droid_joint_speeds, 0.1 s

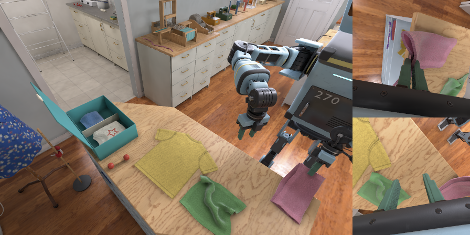R joints 113 40 -102 93 99 -86 -8, 500 -224 228, -1 0 -100, -86 51 1, 46. L joints 87 24 -100 127 47 -92 16, 356 64 93, 40 2 -92, 92 2 40, 5. Torso joints 503. Base. Camera 1064 -94 818, -51 -50 -70, -71 71 0

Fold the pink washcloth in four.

[0.00, 0.00, 0.00, 0.00, 0.00, 0.00, 0.01, 0.58, 0.08, 0.07, 0.29, -0.13, 0.67, 0.07, -0.29, 0.96, 0.000, 0.000, 0.000, 0.00]
